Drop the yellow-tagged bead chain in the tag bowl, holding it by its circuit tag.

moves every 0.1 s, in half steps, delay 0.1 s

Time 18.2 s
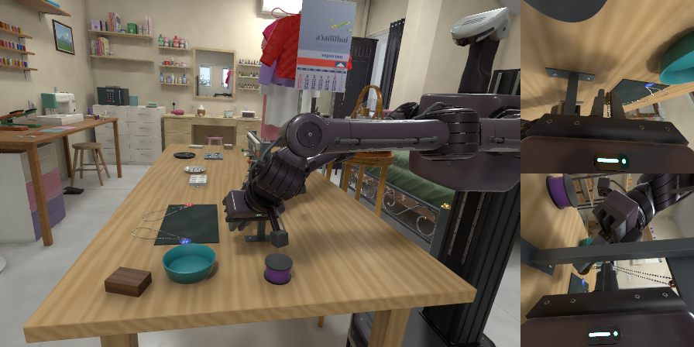C516 R492555390449504414498400497000e582540502 L491569390464574556410489457004e591508377

L507498504499500502497
hold
hold
hold
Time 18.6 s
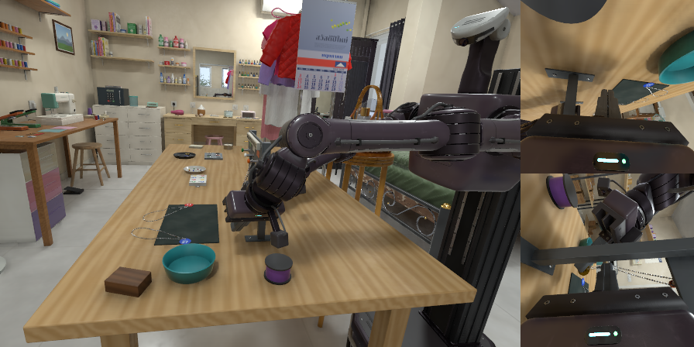C516 R492555390449504414498400497000e582540502 L491569390463574556410488457000e591509377

hold
R507498513502508501500
R510500520503518499500
R513500525503526497500
R514500528503530497500 L507496504
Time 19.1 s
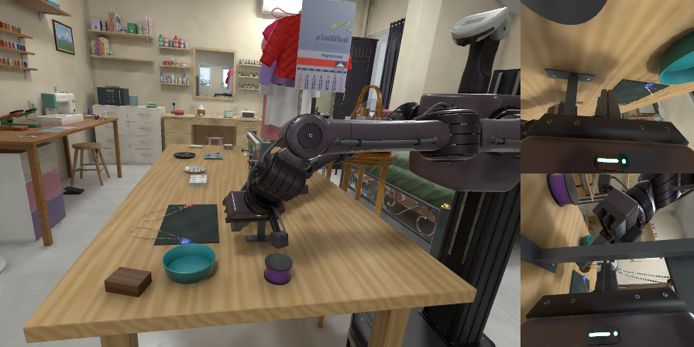C516 R493556392442506419496400495000e584544508 L491569390463574556410488457000e591509377

R514500528503530497500 L508490502
R517502526505530497500 L506482502
R519500527506532495500e508514502 L502470501
R524498524506532495500e505508497 L500456500
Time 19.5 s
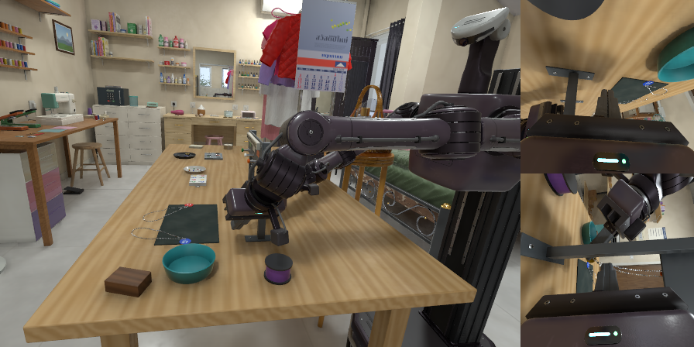C516 R496556398425511435492401493000e586549511 L491567389463574556410488457000e591507377

R527494521506532495500 L500440500
R532496518506530494500 L500428500502498501500
R539492514507526492500 L497420501504496501500
R547490511509522492500 L499418504506496502500
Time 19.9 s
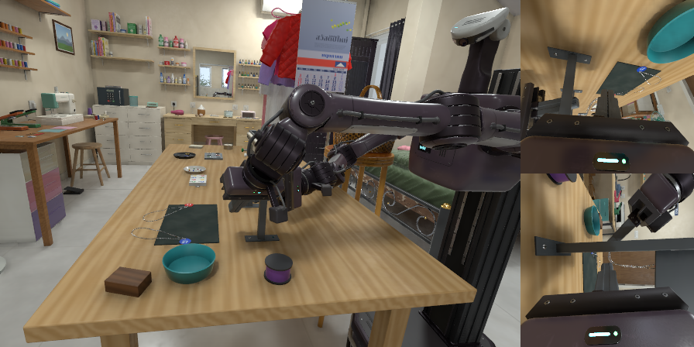C516 R502556403412517455485402491000e587550509 L489553388463573557411489456000e591500379

R550488507511518493500 L500418508508496502500e504470499
R551486503511514493500 L498422512508494502500e507472498
R539488502506510494500 L500432515506492500500e503476503
R525492501504506495500 L500444521504490499500e501480511
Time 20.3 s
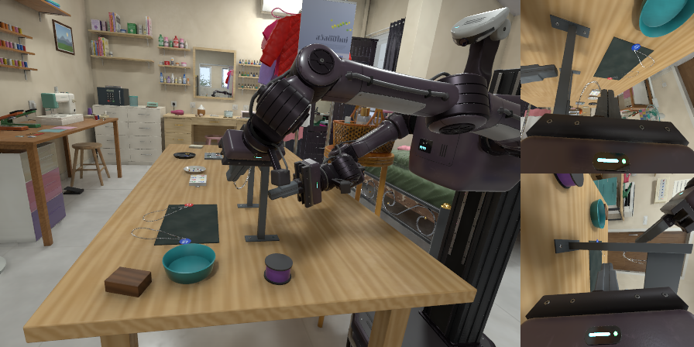C516 R513554404409526467478404486000e587549507 L488536390460570559413490452000e592492378

R512496502 L498450527504486499500
R506498502 L499452529504484499500
L501454532503482497500
L502454532503482497500
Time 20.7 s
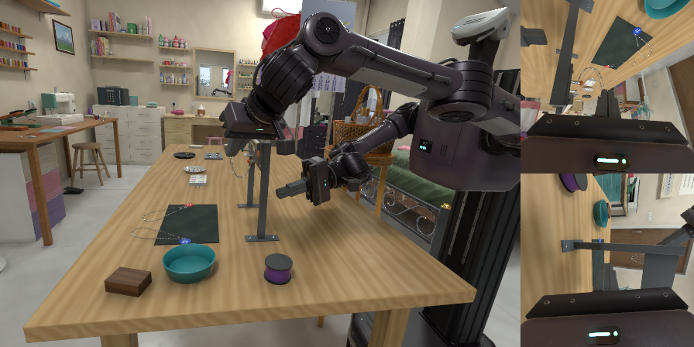C516 R515553404409528469476404485000e586548506 L486525395454568557419493442000e593488381

L504456526503486499500
L507458519503488499500e507486492
L508458513502490501500
L508460507504492501500
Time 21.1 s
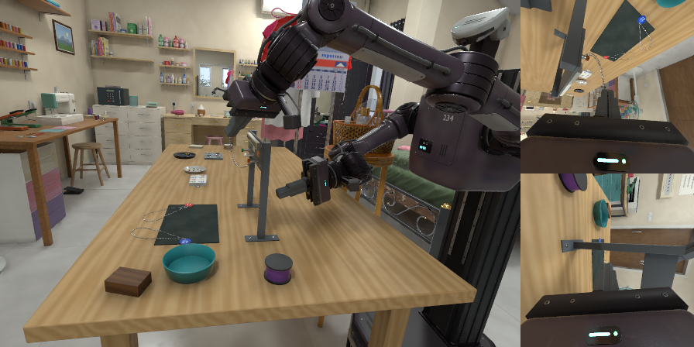C516 R515553404409527469476404485000e586548506 L486515399449568553425495434000e595484379

L509472505502494501500
L508482507502496501500
L507490504
hold
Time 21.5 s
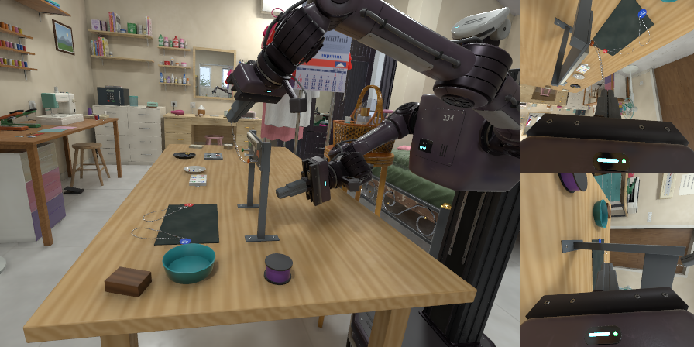C516 R515553404409527469476404485000e586548506 L486509400447567552428497431000e596482379

hold
hold
hold
hold
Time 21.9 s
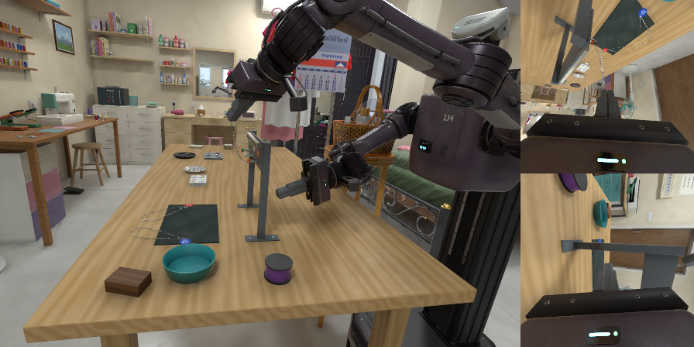C516 R515553404409527469476404485000e586548506 L486509400447567552428497431000e596482379

hold
hold
R502496501
hold
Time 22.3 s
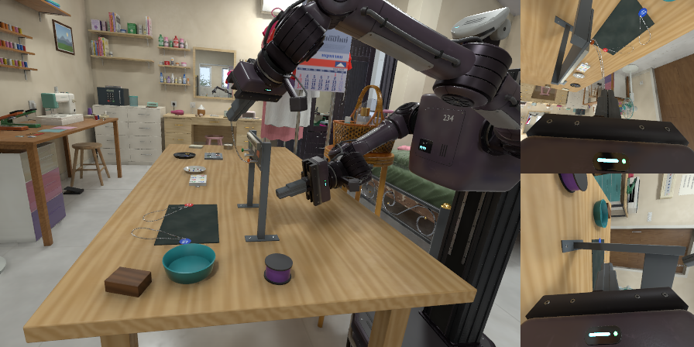C516 R515553404409527469476404485000e586548506 L486509400447567552428497431000e596482379

hold
R501498503
hold
L506500502
L505498497
L502496492498498499500
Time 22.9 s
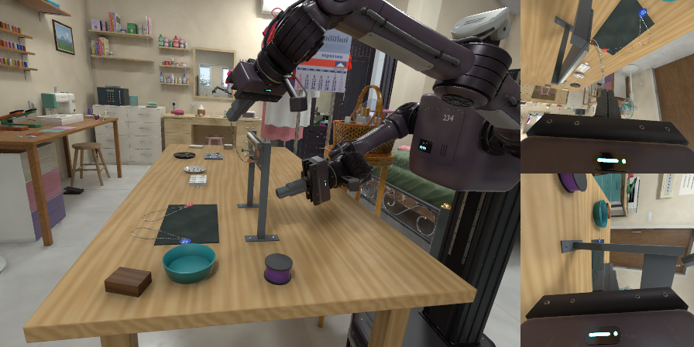C516 R515553403409527469476404485000e586548506 L486509399447567552428497431000e595482380

L500494487
L500492487499498502500
L502492488
L503494490500498500500
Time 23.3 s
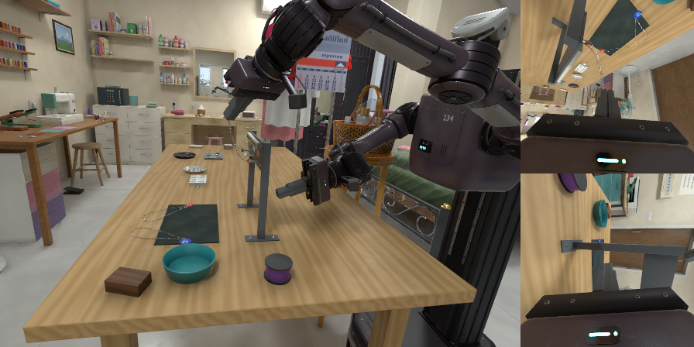C516 R515553404409527469476404485000e586548506 L485508396446567551429496430000e595481383

hold
R501498503
hold
hold
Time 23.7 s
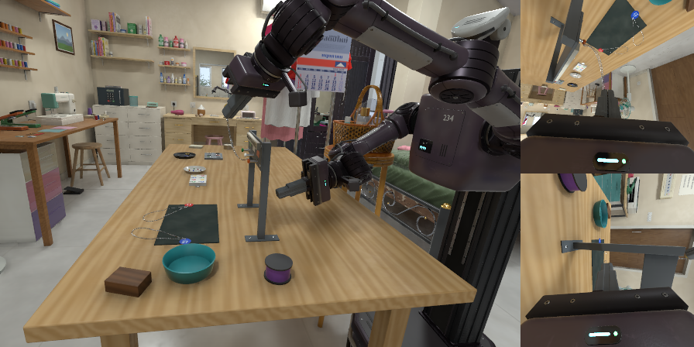C516 R515553403409527469476404485000e586548506 L484507395446567551429496429000e595481383

hold
hold
hold
hold
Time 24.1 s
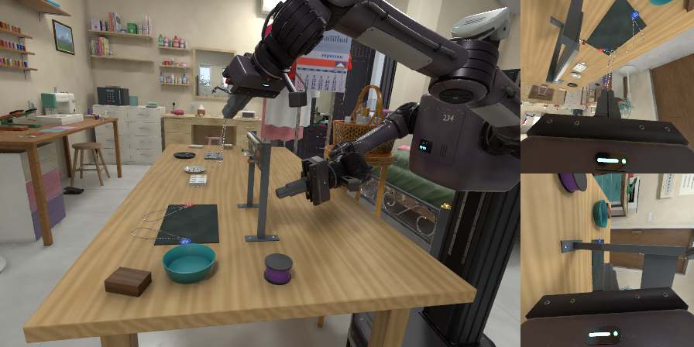C516 R515553403409527469476404485000e586548506 L484507395446567551429496429000e595481383

hold
hold
hold
hold
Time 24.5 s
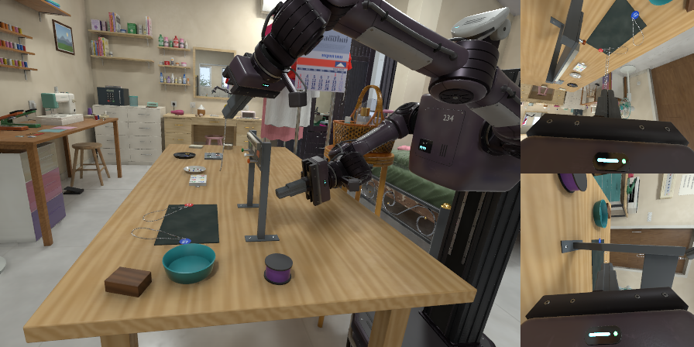C516 R515553403409527469476404485000e586548506 L484507395446567551429496429000e595481383

hold
hold
hold
hold
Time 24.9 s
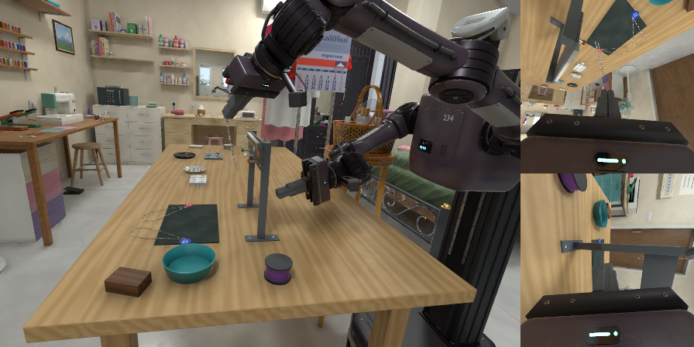C516 R515553403409527469476404485000e586548506 L484507395446567551429496429000e595481383

hold
hold
hold
hold
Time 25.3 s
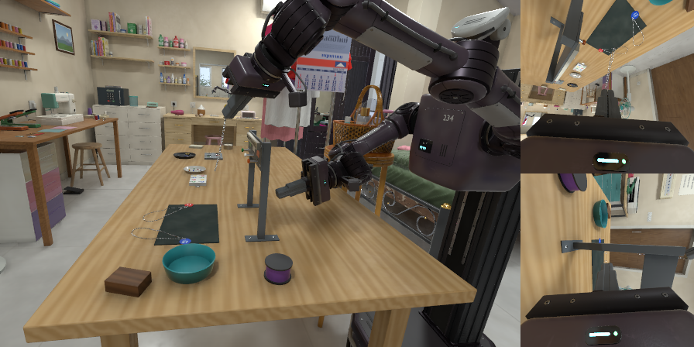C516 R515553403409527469476404485000e586548506 L484507395446567551429496429000e595481383

hold
hold
hold
hold
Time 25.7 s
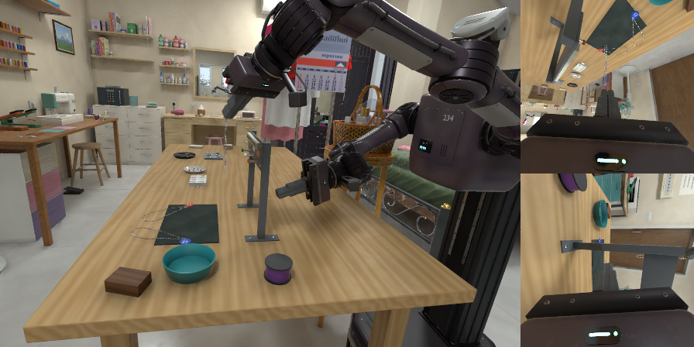C516 R515553403409527469476404485000e586548506 L484507395446567551429496429000e595481383

hold
hold
hold
hold
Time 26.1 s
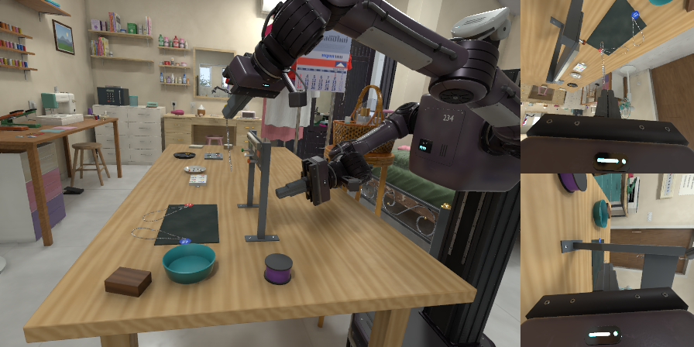C516 R515553403409527469476404485000e586548506 L484507395446567551429496429000e595481383

hold
hold
hold
hold
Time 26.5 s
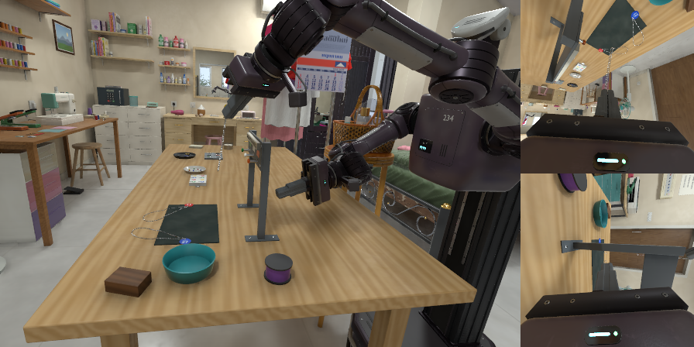C516 R515553403409527469476404485000e586548506 L484507395446567551429496429000e595481383

hold
hold
hold
hold
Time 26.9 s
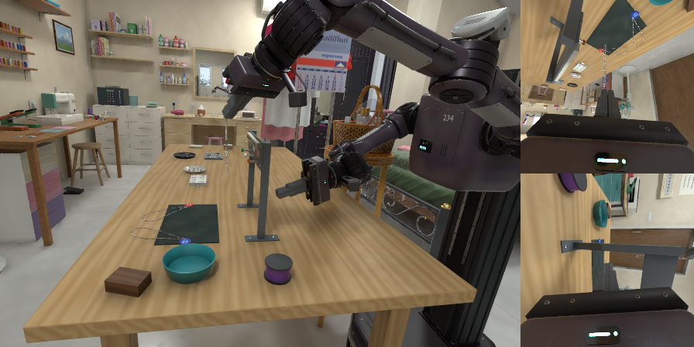C516 R515553403409527469476404485000e586548506 L484507395446567551429496429000e595481383

hold
hold
hold
hold
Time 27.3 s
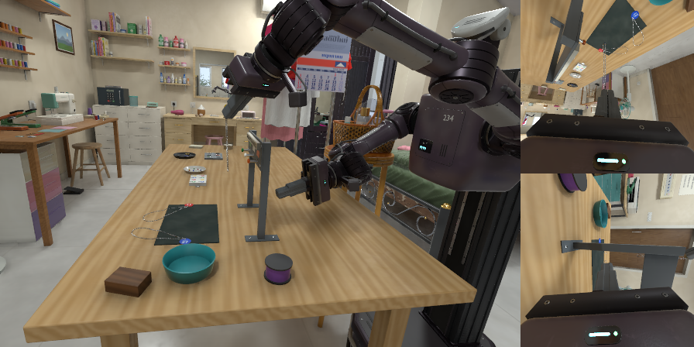C516 R515553403409527469476404485000e586548506 L484507395446567551429496429000e595481383

hold
hold
hold
hold
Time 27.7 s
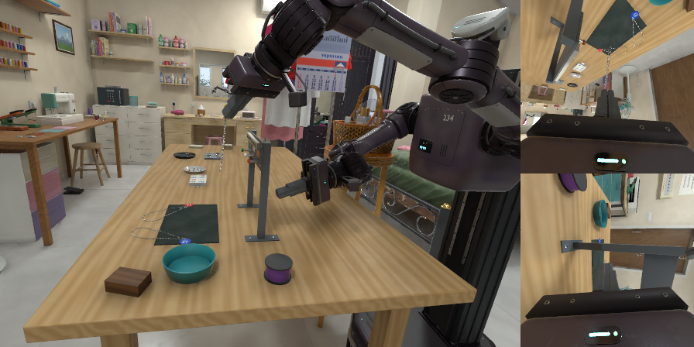C516 R515553403409527469476404485000e586548506 L484507395446567551429496429000e595481383

hold
hold
hold
hold
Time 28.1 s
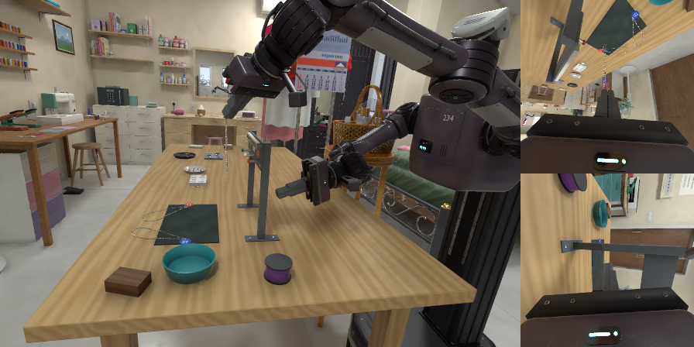C516 R515553403409527469476404485000e586548506 L484507395446567551429496429000e595481383

hold
hold
L504500499500498500500
L502500492500494500500
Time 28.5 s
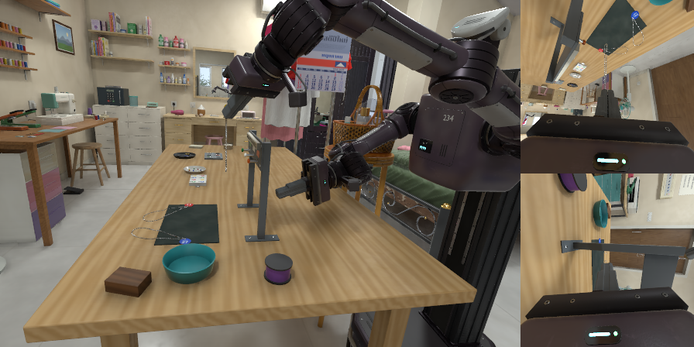C516 R515553403409527469476404485000e586548506 L484507395446567551429496429000e595481383

L502500482499488497500
L499500470499484496500
L494502460499478496500e500504494
L491506449499472496500e500506492
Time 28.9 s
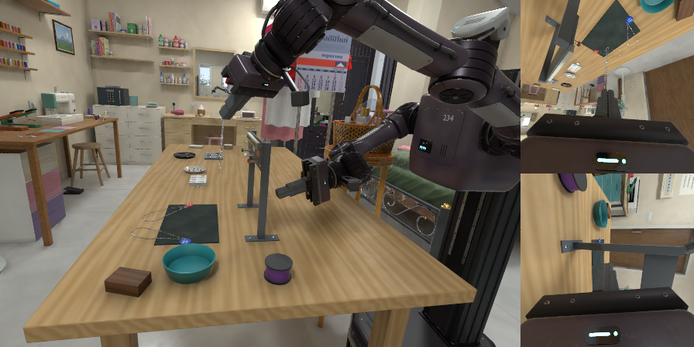C516 R515553403409527469476404485000e586548506 L483508389443569545437498423000e595481383

L490516438497468495500e498510493
L487526435498466493500e494516498
L487538435498466493500e493520496
L488548438498466493500e490526497
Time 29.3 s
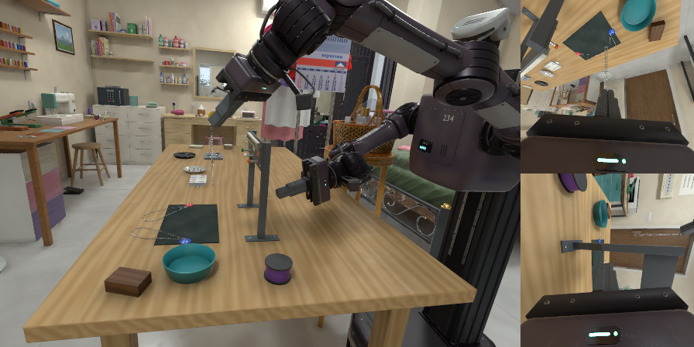C516 R515553403409527469476404485000e586548506 L479512375437572529458500409000e595483381

L490556445498466493500e494526494
L495562456498466493500e492528498
L499564468498466493500e488530505
L500562479498470493500e486530510
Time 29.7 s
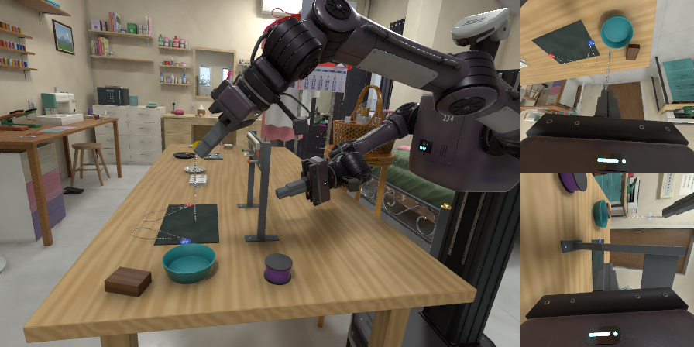C516 R515553403409528469476404485000e586549506 L476526362436576512483501402000e593488380

L503564490499476496500e492530506
L505566497499482497500e493532496
L508564500499488497500e498528487
L509564505499492497500e501524484
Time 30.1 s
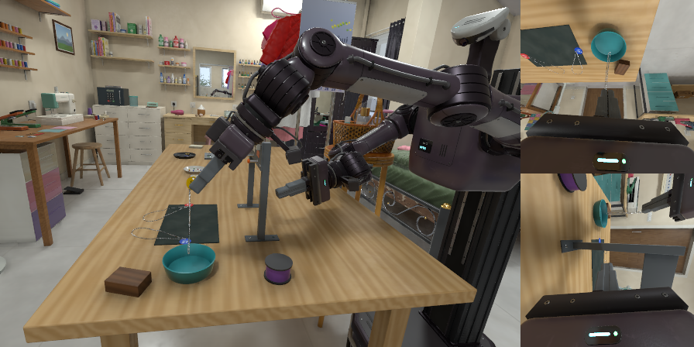C516 R515553403409527469476404485000e587548506 L475540360438579501499500400000e593493378

L507564504e498530485
L507564504e497538491
L508564502
L506564502
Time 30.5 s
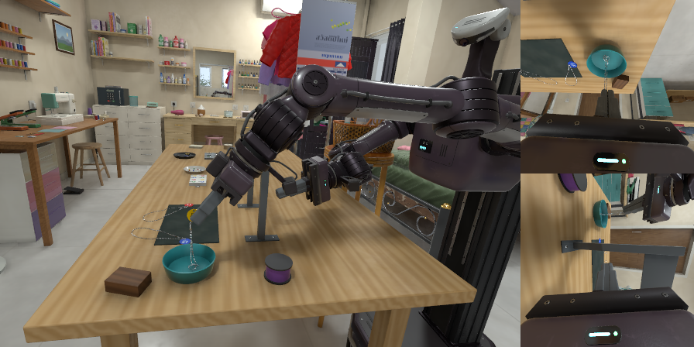C516 R515553403409527469476404485000e586549506 L475555360439579499502500400000e593499373

L505558504
L505552504
L506542502
L508532502
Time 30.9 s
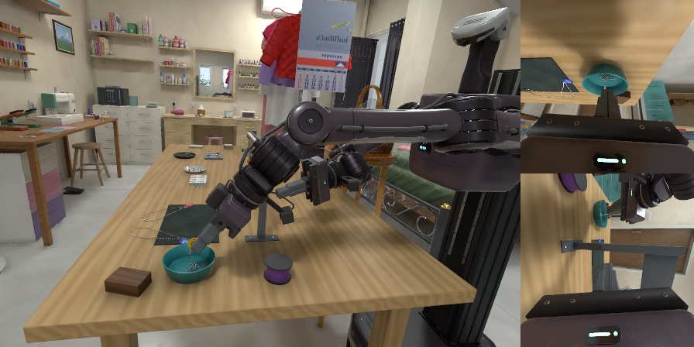C516 R515553403409527469476404485000e586549506 L475568360439579499502500400000e593506373

L507520504
L505512504
L506502502
hold
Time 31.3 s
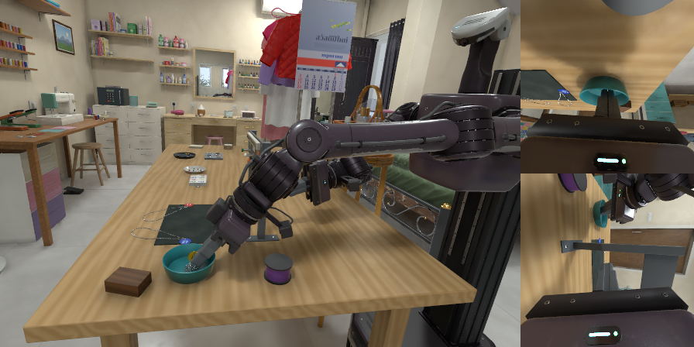C516 R515553403409527469476404485000e586548506 L475573360439579499502500400000e593508373

hold
hold
hold
L505498504500500500528
hold
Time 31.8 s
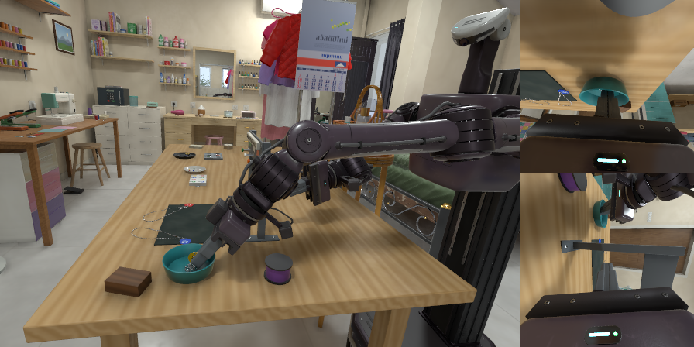C516 R515553403409527469476404485000e586548506 L475573360439579499502500400000e593508373

hold
hold
hold
hold
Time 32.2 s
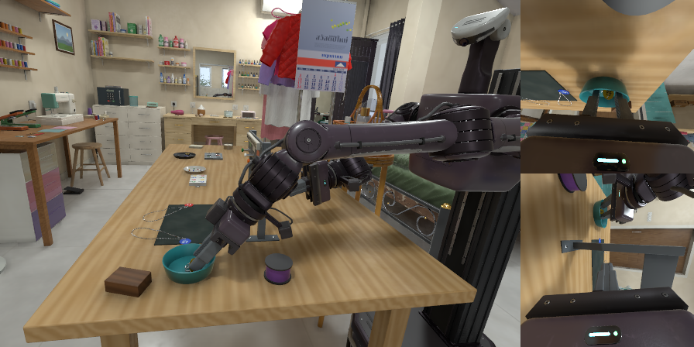C516 R515553403409527469476404485000e586548506 L475573360439579499502500400028e593508373

L508496502
L510488501
R503498503500500500540 L516476501
R503498503500500500540 L525456501
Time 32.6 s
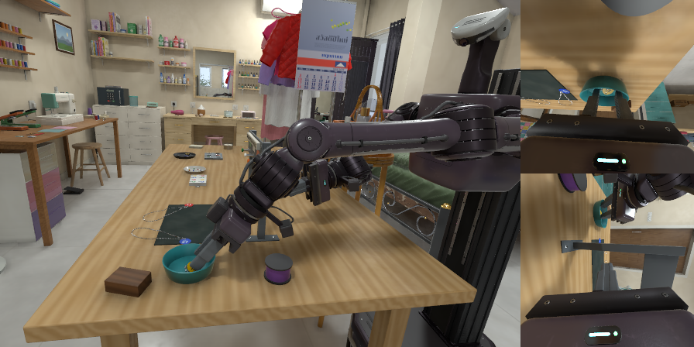C516 R515553403409528469476404485000e586549506 L476571360439579499502500400028e594506370

R502498501500500500540 L532440499500500500540
R502498501500500500540 L536428499500500500540
R501498503500500500540 L538424499500500500540e529458467
R501498504500502500540 L537428501500500500540
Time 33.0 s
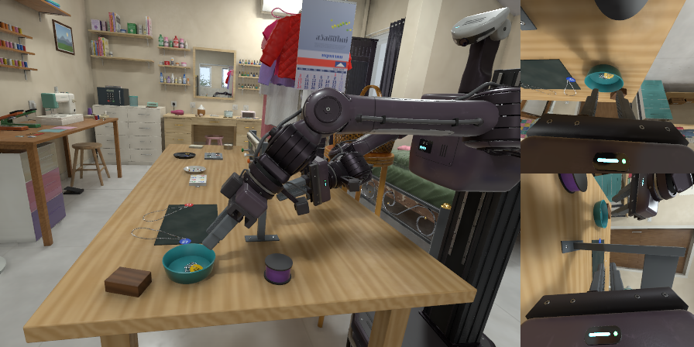C516 R515553403409528469476404485024e587549506 L483556359438579499502500400046e602497359

R503498503500502500540 L533436502500500500540
R504498501500500500540 L523454501500500500540
R501498503499498502540 L514472502500500500540
R499498504499500502540 L508488502501500498540
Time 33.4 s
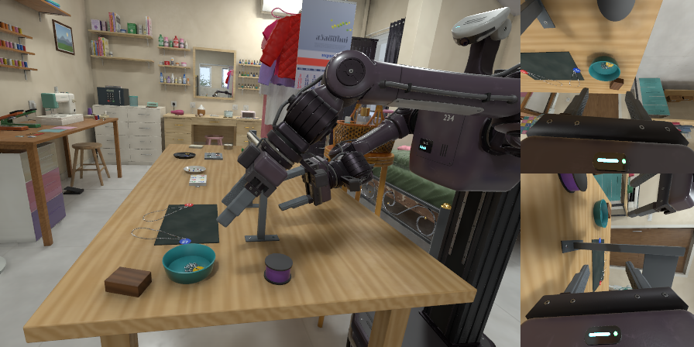C516 R515553403409527469476404485081e587548506 L488546359438579499502500400075e606492355

R501498503500500500529 L503494503500500500535
hold
L504498501
hold
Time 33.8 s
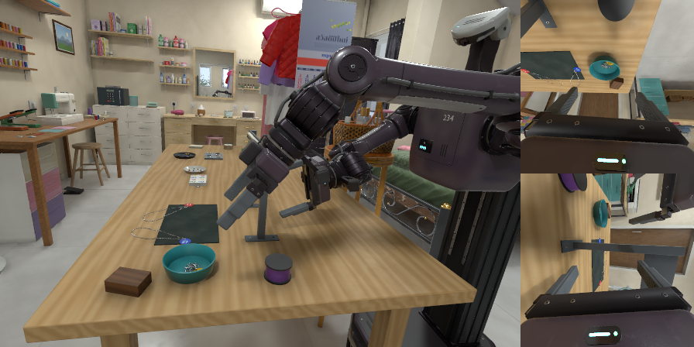C516 R515553403409528469476404485110e587548506 L488545359438579499502500400108e606492355

hold
hold
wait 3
L505496504
L505494506
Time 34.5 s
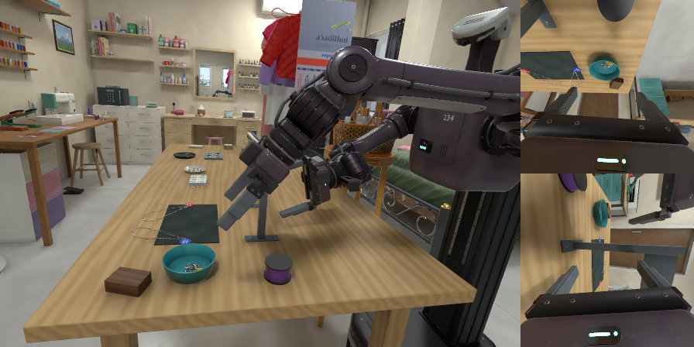C516 R515553403409528469476404485110e587548506 L489545359438579499502500400110e607492355

hold
hold
hold
hold
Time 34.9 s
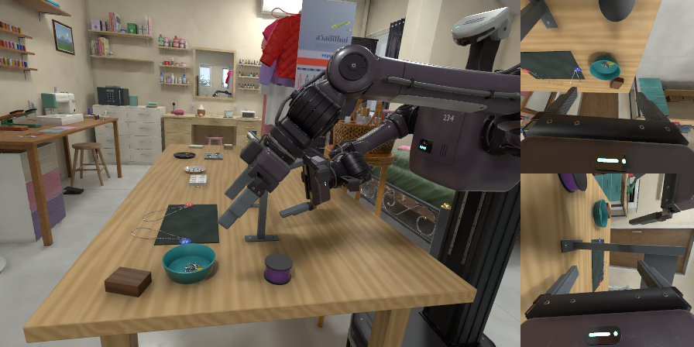C516 R515553403409527469476404485110e587548506 L489545360438579499502500400110e607492355

hold
hold
hold
hold
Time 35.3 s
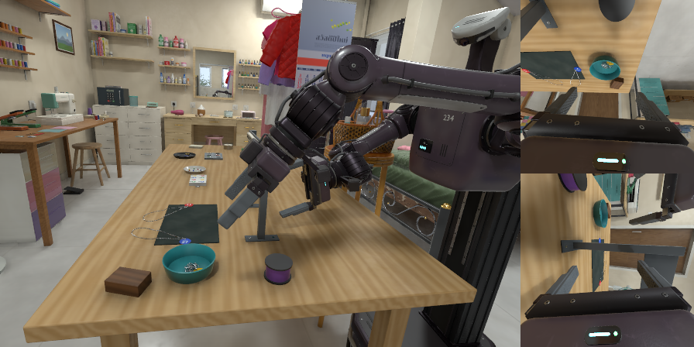C516 R515553403409528469476404485110e587548506 L489545360438579499502500400110e607492355

hold
hold
hold
hold
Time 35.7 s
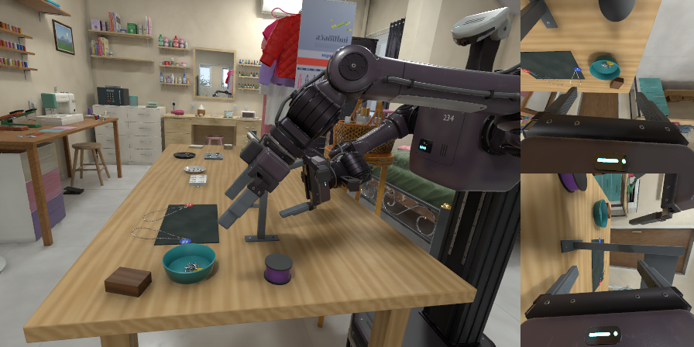C516 R515553403409528469476404485110e587548506 L489545360438579499502500400110e607492355

done
